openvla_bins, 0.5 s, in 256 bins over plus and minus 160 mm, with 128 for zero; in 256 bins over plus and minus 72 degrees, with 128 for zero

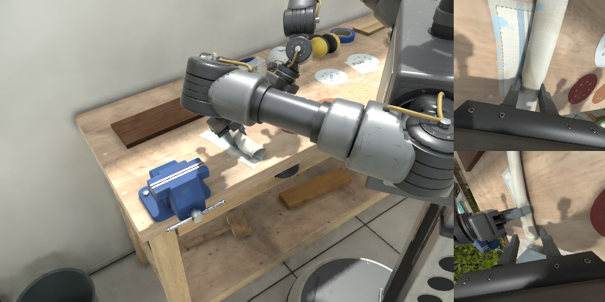R 111 -106 1081, -45 85 28, 68 13 72, 43. L 33 -41 1126, 33 57 75, 75 -64 15, 34. Base. Camera 732, -5 -76 -65

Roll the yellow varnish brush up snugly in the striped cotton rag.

101 172 141 128 128 129 83 133 119 125 157 154 95 72 128 128 128
